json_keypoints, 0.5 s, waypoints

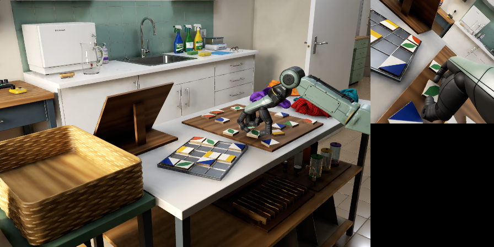R 499 188 25, 0 0 -100, 93 36 0, 25, tips 23 25 129, 22 86 130, 8 53 84, -13 49 74. Base. Camera -402 1028 488, 82 -48 -32, -51 -86 -2
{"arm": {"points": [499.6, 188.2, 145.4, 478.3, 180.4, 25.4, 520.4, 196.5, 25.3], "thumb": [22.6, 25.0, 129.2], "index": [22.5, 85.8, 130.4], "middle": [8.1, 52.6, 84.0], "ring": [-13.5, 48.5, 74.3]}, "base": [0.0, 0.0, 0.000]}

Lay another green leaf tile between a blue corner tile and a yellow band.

{"arm": {"points": [464.4, 276.6, 177.0, 451.1, 270.0, 57.0, 478.1, 283.7, 57.1], "thumb": [22.9, 29.7, 127.5], "index": [23.4, 77.7, 128.0], "middle": [8.1, 52.6, 77.3], "ring": [-13.5, 49.7, 69.5]}, "base": [-0.3, 0.0, 0.000]}
